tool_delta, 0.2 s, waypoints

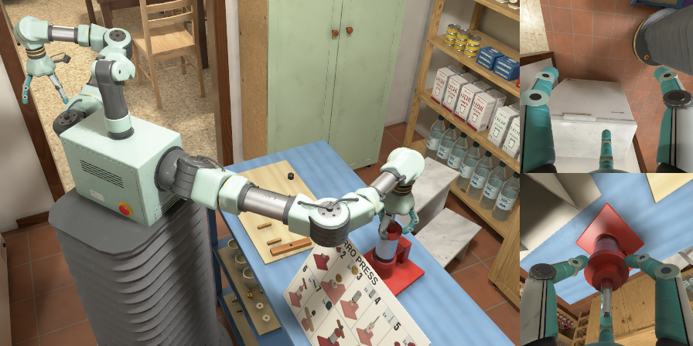R 368 1028 992, 0 100 0, 63 -1 78, 61, tips 0 -38 146, 33 19 146, -33 19 146. L -750 897 1528, 0 100 0, 86 0 -51, 142, tips 0 82 147, 71 -41 147, -71 -41 147. Base. Camera 1246, 0 64 77, 100 1 0

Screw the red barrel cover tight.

R500500499500500537485t500511497i485493496m514492496 L500499500500500500500 B500500500
